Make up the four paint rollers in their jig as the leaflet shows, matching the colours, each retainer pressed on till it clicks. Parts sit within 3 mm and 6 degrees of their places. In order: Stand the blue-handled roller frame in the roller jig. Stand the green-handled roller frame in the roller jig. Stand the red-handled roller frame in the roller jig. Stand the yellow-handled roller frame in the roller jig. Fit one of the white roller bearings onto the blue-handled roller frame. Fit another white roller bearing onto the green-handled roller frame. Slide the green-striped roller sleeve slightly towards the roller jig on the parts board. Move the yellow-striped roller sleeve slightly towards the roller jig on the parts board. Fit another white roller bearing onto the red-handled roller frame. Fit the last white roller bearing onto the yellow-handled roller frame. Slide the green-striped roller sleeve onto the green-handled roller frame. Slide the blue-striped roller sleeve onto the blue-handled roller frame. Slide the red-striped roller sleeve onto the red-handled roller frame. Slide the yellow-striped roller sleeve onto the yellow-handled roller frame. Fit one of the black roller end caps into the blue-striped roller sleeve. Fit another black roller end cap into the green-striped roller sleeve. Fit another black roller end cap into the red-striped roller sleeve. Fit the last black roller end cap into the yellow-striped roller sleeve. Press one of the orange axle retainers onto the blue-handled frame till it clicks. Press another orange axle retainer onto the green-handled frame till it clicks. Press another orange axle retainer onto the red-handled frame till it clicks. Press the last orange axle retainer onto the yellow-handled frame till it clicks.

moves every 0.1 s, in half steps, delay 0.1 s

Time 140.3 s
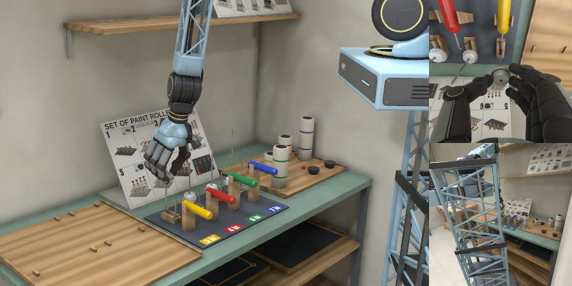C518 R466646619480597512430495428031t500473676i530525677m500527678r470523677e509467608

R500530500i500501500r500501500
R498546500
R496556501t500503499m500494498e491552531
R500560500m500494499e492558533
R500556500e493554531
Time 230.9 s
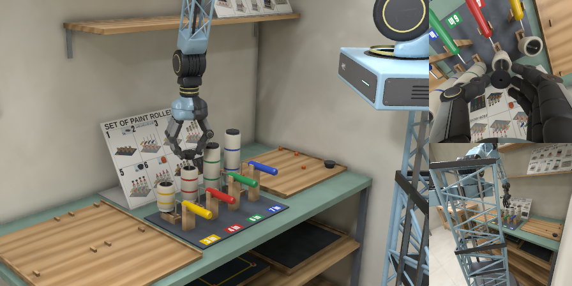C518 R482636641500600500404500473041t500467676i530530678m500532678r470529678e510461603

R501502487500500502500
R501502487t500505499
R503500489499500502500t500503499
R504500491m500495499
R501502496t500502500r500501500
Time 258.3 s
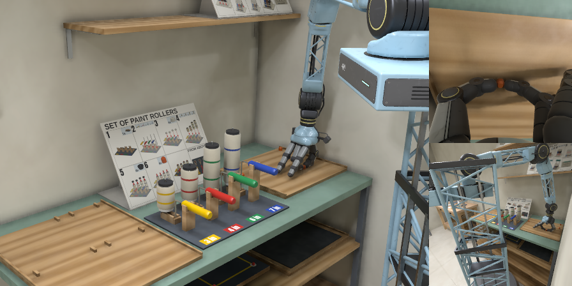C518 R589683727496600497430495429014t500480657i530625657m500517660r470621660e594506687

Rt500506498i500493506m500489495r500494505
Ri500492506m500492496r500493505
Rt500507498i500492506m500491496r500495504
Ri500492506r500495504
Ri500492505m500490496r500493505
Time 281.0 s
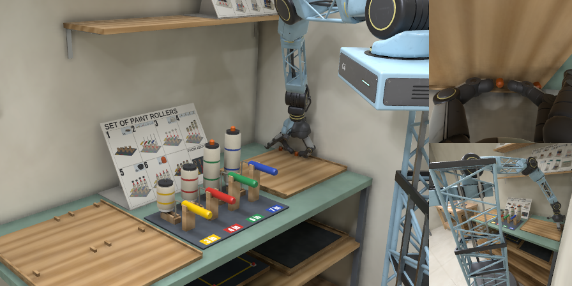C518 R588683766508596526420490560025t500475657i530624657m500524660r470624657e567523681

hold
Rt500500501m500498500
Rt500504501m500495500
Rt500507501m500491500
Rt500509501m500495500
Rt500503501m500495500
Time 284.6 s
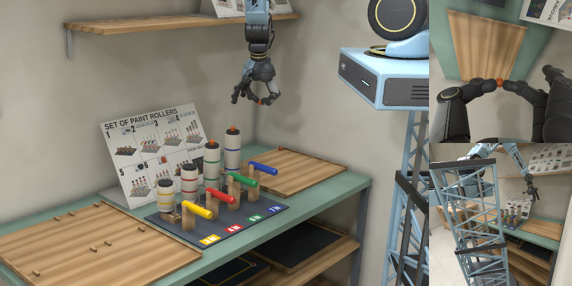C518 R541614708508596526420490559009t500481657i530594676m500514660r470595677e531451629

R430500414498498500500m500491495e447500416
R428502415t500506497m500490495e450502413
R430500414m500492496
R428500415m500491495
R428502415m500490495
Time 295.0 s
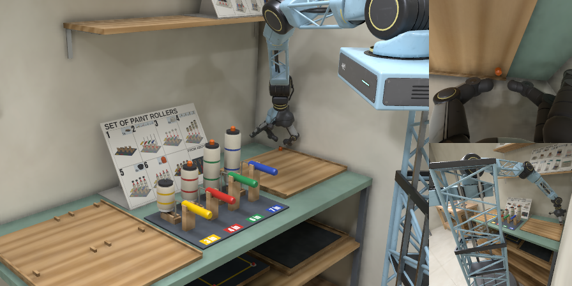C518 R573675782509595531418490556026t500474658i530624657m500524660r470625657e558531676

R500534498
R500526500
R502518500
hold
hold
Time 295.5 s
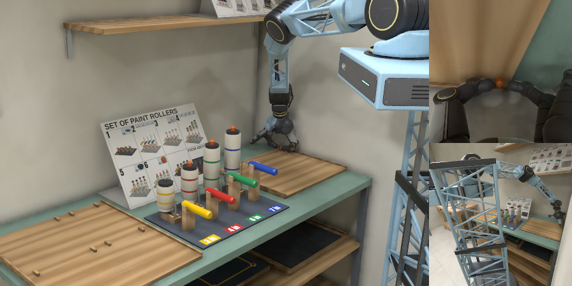C518 R573682782509595531418490556026t500475658i530624657m500524660r470625657e560538676

hold
Rt500502501m500496500
Rt500506501m500493500
Rt500509501m500490500
Rt500505500m500495500
Rm500495500
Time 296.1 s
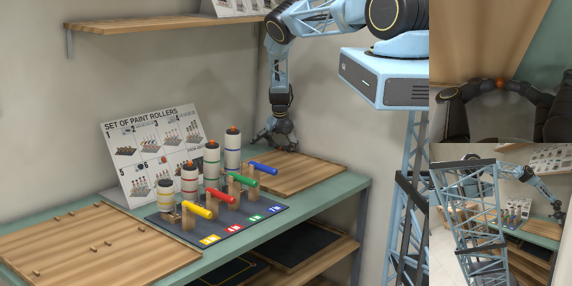C518 R573682782509595531418490556015t500480658i530624657m500518660r470625657e560538676

Rt500498499m500497498
Rt500500498i500496504m500494496r500495504
Rt500503498i500493506m500491495r500493506
Ri500493506r500493506
R501502498t500505499i500492506m500492497r500492506
Ri500492506m500492497r500492506
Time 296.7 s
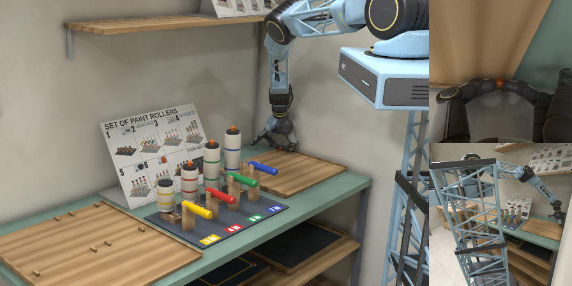C518 R573683782509595531418490556010t500481657i530619662m500514659r470619662e560538676

Ri500492506r500492506
Ri500492505m500491496r500492505
R500492498i500492505r500492505
R500472498r500492505
R491446490i500494503m500492497r500492504
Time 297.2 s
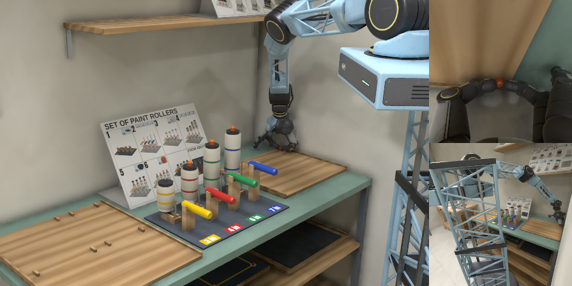C518 R573682781509595531418490556009t500481657i530606671m500514659r470607670e560537676

R481422472503500503500m500494497r500494503
R471412456503500503500i500495502m500493497r500496502
R466412446503500503500i500495502m500492496r500496502
R463414441503500503500t500506497i500495502
R461414441503500505500i500496502
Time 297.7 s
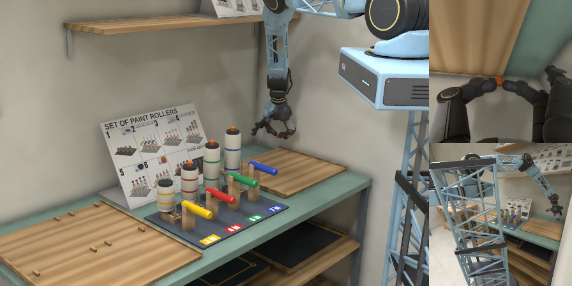C518 R568663773506594534418486555009t500481657i530599675m500513660r470598675e555510675

R461414441503498505500t500506497m500491496r500498501
R464416443503498503500
R464416443503500503500
R461416441503500505500m500492496r500499500
R461416440t500505498
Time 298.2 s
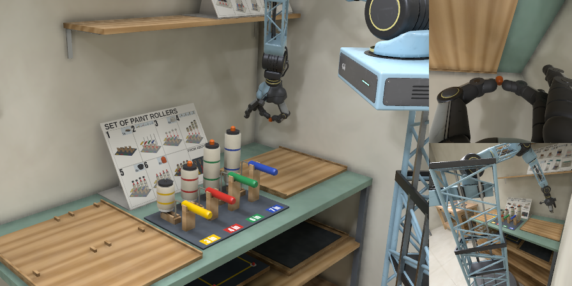C518 R556638756501592539418479553008t500481658i530595676m500512660r470595677e556474666

R460420438501500504500m500493497
R452430431501498504500
R452438427t500504498
R448450422m500494497
R442462415500500500500
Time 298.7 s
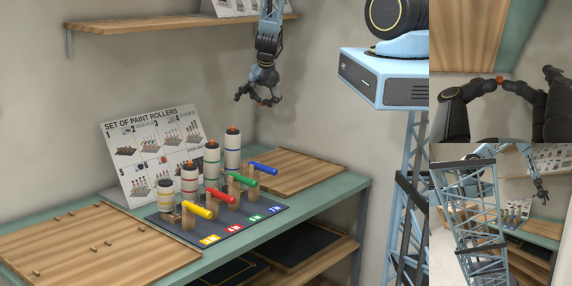C518 R546620740498591541418475551008t500482658i530595676m500513660r470594677e555456655

R440474412500498498500t500503498m500495497
R440484412497498497500i500501499r500501499
R440494412i500502499r500502499
R438500412497500495500r500503499
R442502413495498495500i500502499
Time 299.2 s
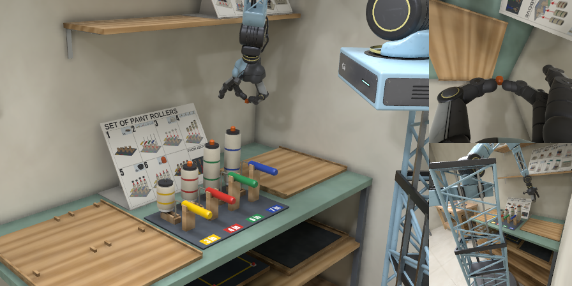C518 R529613714498592540417476551008t500482658i530596676m500513660r470595676e536447631

R437500410495498495500
R439500410m500496498
R438500412497498497500i500501499r500501499e437508402
R440500414497498495500i500501500e441512401
R442500415497500495500e444516394
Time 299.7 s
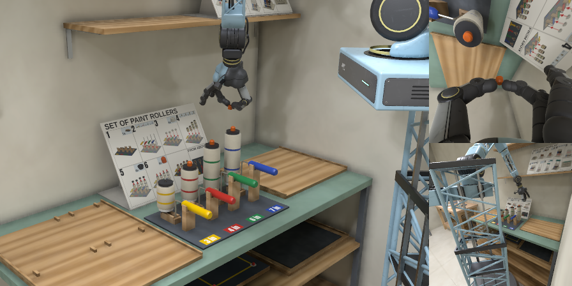C518 R512613690501593537415481550008t500482658i530597675m500513660r470597675e519448606

R440500414497500495500e447518391
R440502412495498497500t500502499i500502499m500497499r500503499e450522387
R440502412497498497500i500505497r500505497e456524385
R439504410497498497500i500507496m500497498r500506497e464526387
R439508410497498495500t500504499i500505497m500495498e470530392
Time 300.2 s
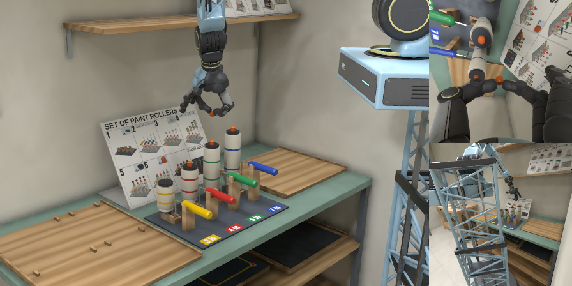C518 R496614666504594534414485549008t500482658i530601673m500513661r470601673e508453577

R440520412497498497500i500501499r500501500e472538402
R440530416497498497500t500504498i500498501r500498501
R443542419i500496502r500496502
R447554424498498499500t500503498i500498501
R452566429i500501500m500496498r500501500
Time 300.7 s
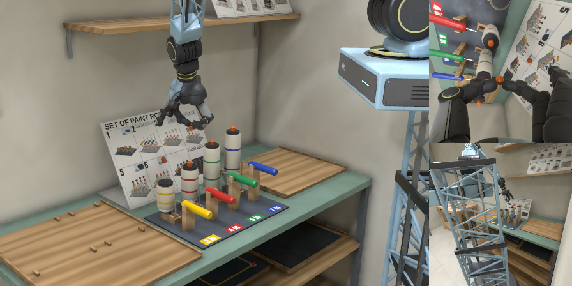C518 R482620645506595532413489549007t500482658i530602672m500513661r470602672e502463557

R455574435t500502499i500504498r500504498
R459578440500498500500i500505497r500505497
R464578445i500505497r500505497
R470570454r500504497e484564469
R475556463i500504498r500504498e490550474
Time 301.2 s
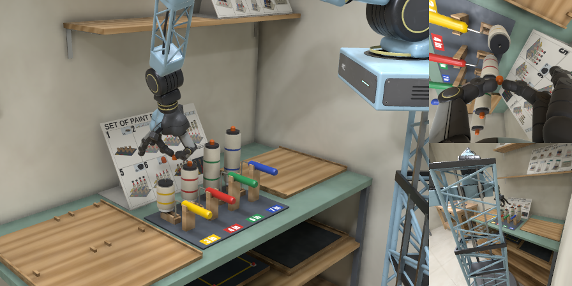C518 R471640628507595531413490548007t500482658i530606670m500513661r470606670e496481544

R482538476e493534487
R488522484i500502499r500503499e497516495
R496510493i500501499m500497498r500501499e499504502
Ri500501499r500501499e500498502
Rr500503498
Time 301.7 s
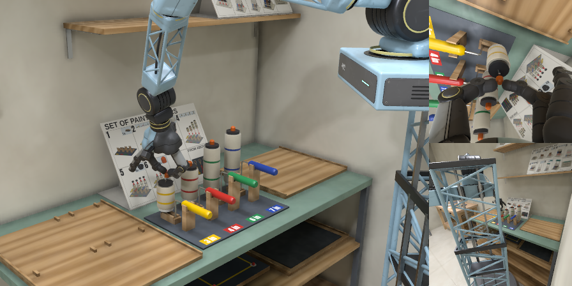C518 R466649621507595531413490548007t500482658i530610668m500513661r470611668e494490539

Rm500496498r500501499
hold
Rr500500499
Ri500499501r500499501
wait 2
R497498497496500499500
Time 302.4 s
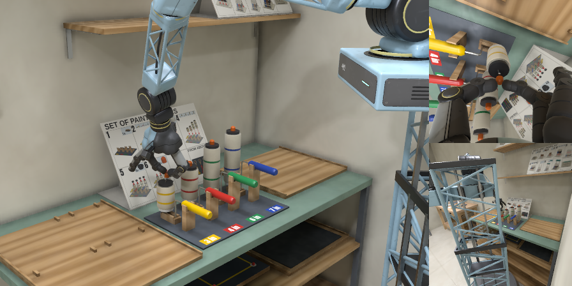C518 R466649621506595531413490548007t500482658i530611668m500513661r470612667e494490539

R496496493493500498500r500500499
R494494491493500496500
R494494491495500495500r500500499
R496496493495500497500
R499502496
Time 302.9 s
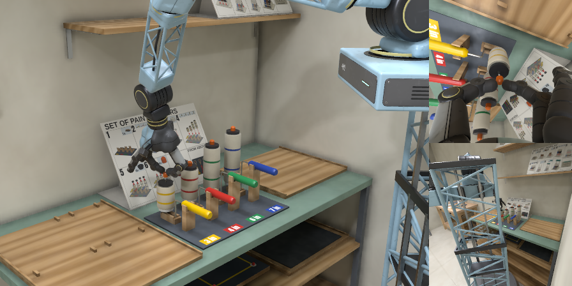C518 R465648619509596527412494548007t500482658i530610668m500513661r470611667e494489541

R500506502
R500510502
R500510500
R502510500
R502512500
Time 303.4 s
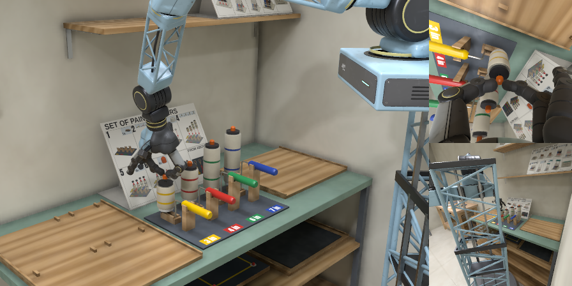C518 R465650619509596526412496548007t500482658i530610668m500513661r470610667e493490542

R500512500
R500510500
R500506502
hold
hold
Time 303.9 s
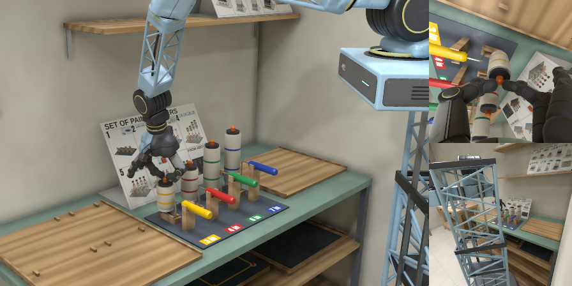C518 R465652619509596526412495548007t500482658i530610668m500513661r470610667e493492542

R500502500
Ri500499501r500499501
Rt500503498i500497502m500495497r500497503
Ri500496502r500496503
R500500500m500495498r500494504
Ri500496502m500494498r500495503
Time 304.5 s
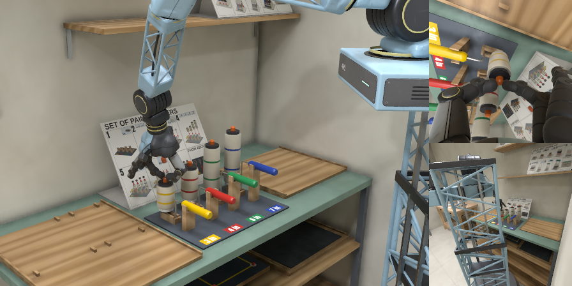C518 R465652619509596526412496548008t500482658i530608670m500513660r470609669e493492543

Ri500495503m500495498r500495503
Rt500502499i500499501m500496499r500499500
Ri500502499r500503498
Ri500504497m500497499
Rt500501499i500501499m500499499r500501500
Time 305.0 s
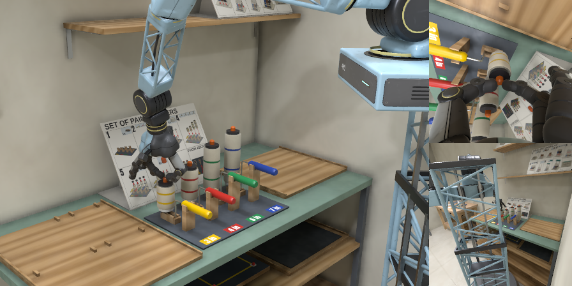C518 R465652619509596526412495548007t500482658i530604672m500513661r470604672e493492542

R500498500t500500499i500498501m500500499r500497502
R500496500t500499500i500497502m500501500
R500494500m500501500
R500488500t500498500m500502500
R500476502t500497500i500501500m500503500r500501499e505490486
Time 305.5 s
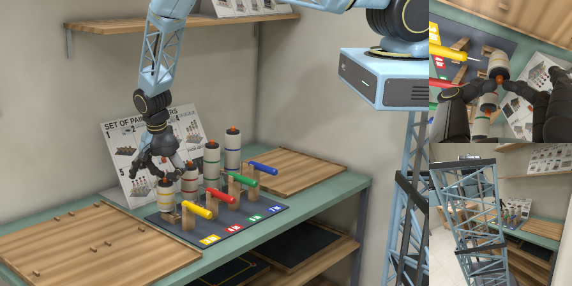C518 R465651619509596526412495548009t500481658i530603672m500514661r470603672e493491542

R503458503500498498500t500494500i500511493m500507500r500511493e510470489
R508442506498492499500t500492501i500515490m500510500r500516489e514446505
R517438519496482499500t500489502i500515489m500511500r500515489
R526444531493472498500t500488501i500511491m500511500r500511491
R532450538491466496500t500488502i500507494m500511500r500507494
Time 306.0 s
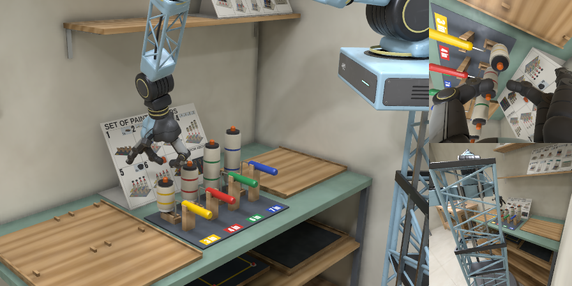C518 R468638622507597525408497539030t500472659i530618662m500525660r470618662e497476548

R532450538489466497500t500488507m500512505
R531450536489466498500t500488511i500503498m500512510r500503498
R529450536489466498500t500488515m500512514
R529450536489466498500m500508511
R532450538491466498500t500497505
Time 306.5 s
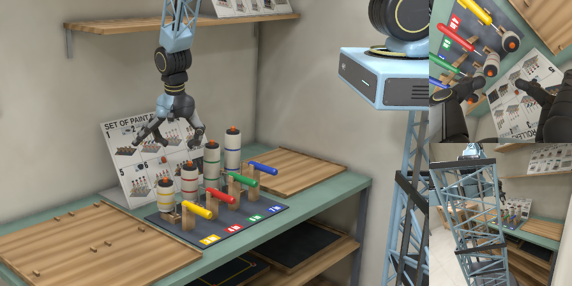C518 R475626631502598518401500510063t500456669i530625657m500542670r470625657e504459567

R532450538491466496500t500500501
R531452536489466497500t500499500
R529452536489466498500t500501499
R530452538489466498500e551456558
R529450536489466497500e549460550
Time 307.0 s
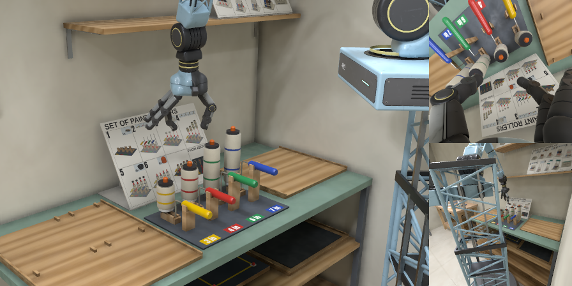C518 R484611641499600509404501473072t500451675i530625657m500546677r470625657e520441591

R529450534491466496500e549464550
R526456533491470498500e546468544
R524464529491476498500
R515474521494482499500
R509484512496488499500
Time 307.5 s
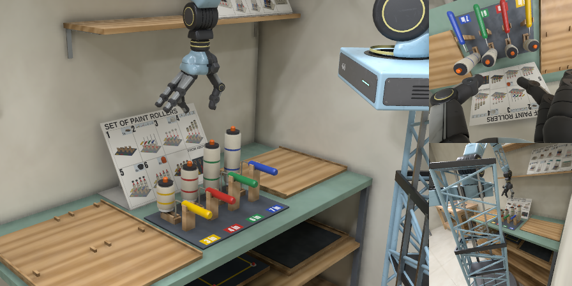C518 R490601649499600502414500449070t500453675i530625657m500546677r470625657e530434600

R505492505
hold
R500500500500500500500
hold
hold
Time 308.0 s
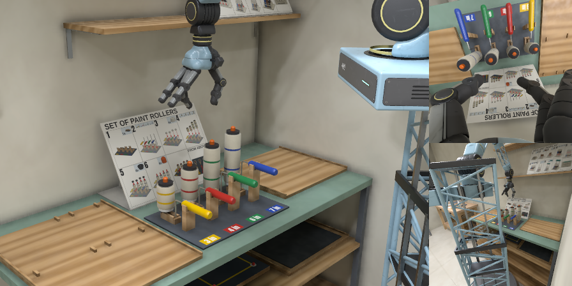C518 R492598651500600500417499444070t500453675i530625657m500546677r470625657e532432602

hold
hold
hold
hold
hold
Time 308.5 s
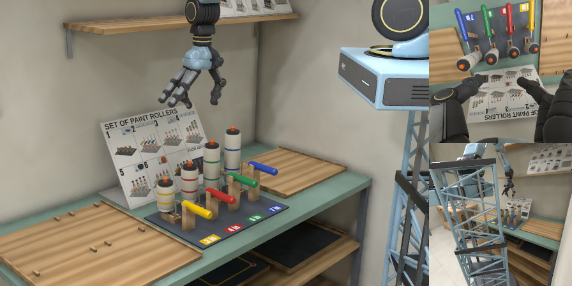C518 R492598651500600500417499444070t500453675i530625657m500546677r470625657e532432602

done
